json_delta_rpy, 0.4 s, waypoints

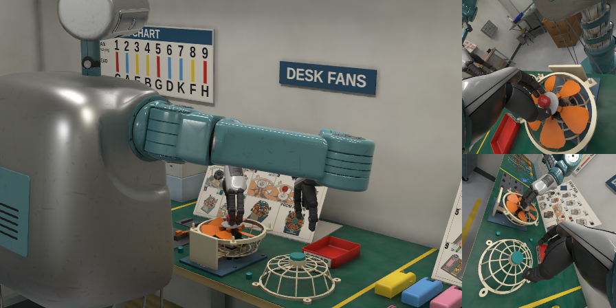R 471 -238 968, 0 0 -100, 54 84 0, 44, tips 15 6 124, 16 87 125, 6 44 74. L 490 5 913, 0 1 -100, 58 81 1, 36, tips 15 -22 124, 24 -72 126, 7 -72 125. Base. Camera -754 -1112 1478, 72 65 -23, 67 -74 1

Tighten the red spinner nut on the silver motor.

{"right": {"position": {"x": -0.2, "y": 0.9, "z": 0.6}, "rotation": {"roll": -0.1, "pitch": 0.0, "yaw": 0.0}, "grip": 0.47, "thumb": {"thumb_x": -0.2, "thumb_y": -0.3, "thumb_z": 0.0}, "middle": {"middle_x": 0.0, "middle_y": 0.0, "middle_z": 0.1}}, "left": {"position": {"x": 1.5, "y": 2.0, "z": 0.3}, "rotation": {"roll": -0.5, "pitch": -0.3, "yaw": 44.9}, "thumb": {"thumb_x": -0.1, "thumb_y": -0.3, "thumb_z": 0.0}, "index": {"index_x": -0.1, "index_y": 0.8, "index_z": -0.1}, "middle": {"middle_x": 0.0, "middle_y": 0.0, "middle_z": 0.3}}, "base": {"forward": 0.0, "left": 0.1, "turn_left": 0.0}}
